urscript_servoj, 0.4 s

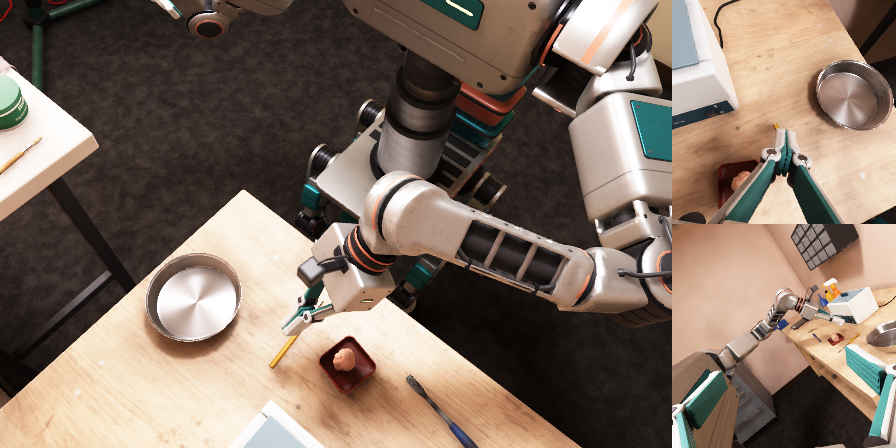R joints 28 30 31 135 -95 108 -25, 375 -240 1183, 21 97 -7, 89 -22 -40, 144. L joints 85 41 -67 107 -142 96 2, 660 171 989, 49 -24 -84, -50 -86 -5, 0. Torso joints 240. Camera 842 351 1744, -40 -28 -87, -63 77 5
servoj([0.4895, 0.5308, 0.5483, 2.3530, -1.6536, 1.8776, -0.4317]) # right
rq_move(0) # right
servoj([1.4773, 0.7217, -1.1737, 1.8647, -2.4850, 1.6795, 0.0294]) # left
rq_move(255) # left
set_torso([0.240])

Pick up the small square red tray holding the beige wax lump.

servoj([1.4688, 0.7471, -1.1673, 1.8991, -2.4973, 1.6845, 0.0627]) # left
rq_move(184) # left
